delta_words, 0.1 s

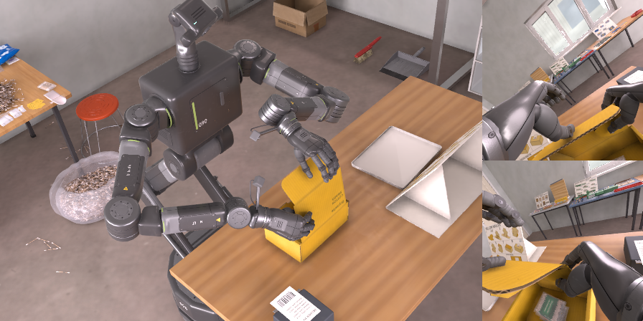R 57 1218 1102, 59 53 60, 71 0 -70, 3, tips 10 28 124, 20 44 123, 4 47 123, -14 48 121, -28 49 109. L 89 1107 1150, 28 90 -33, -59 43 68, 57, tips 16 -12 124, 21 -84 125, 4 -84 125, -12 -84 122, -28 -87 109. Base. Camera 1381, -8 66 74, 99 11 0

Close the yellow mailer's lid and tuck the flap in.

R right 1 down 1 near 2 tipaway 0 close 3t504541481i498483490m500496498r503492496l501498499 L left 1 down 15 away 1 tipaway 5 tipleft 5 open 7t499507500i500500500m500499500r500500500l500500500 B500500500
